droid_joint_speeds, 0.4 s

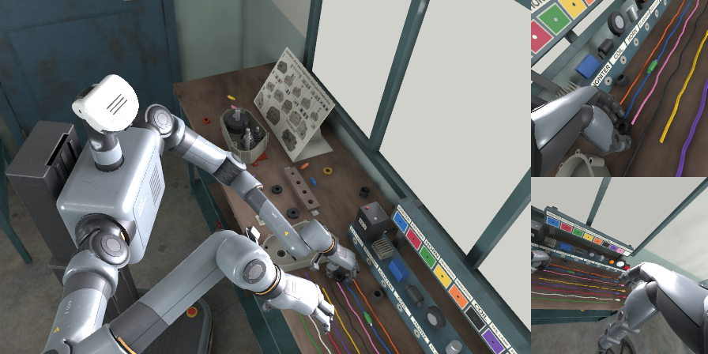R joints 51 101 -21 125 92 -79 46, 516 -299 450, 0 0 -100, 100 0 0, 96, tips 17 -13 122, 29 106 123, 6 107 125, -18 107 121. L joints 44 17 -52 67 15 -59 56, 689 42 17, 1 0 -100, -100 2 -1, 36, tips 16 -21 124, 26 -73 125, 6 -73 125, -13 -40 66. Torso joints 687. Base. Camera 451 -707 1303, -2 66 -75, 99 9 5

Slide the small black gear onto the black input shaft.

[0.00, -0.01, 0.00, 0.00, -0.01, -0.01, 0.00, 0.00, 0.000, 0.000, 0.000, 0.000, 0.000, 0.000, 0.000, 0.000, 0.000, 0.000, 0.000, 0.000, 0.00, 0.00, 0.00, -0.01, 0.00, 0.00, 0.00, 0.89, -0.001, -0.007, 0.000, -0.004, 0.014, 0.000, 0.000, 0.017, 0.000, 0.000, 0.000, 0.000, 0.000, 0.000, 0.000, 0.000]
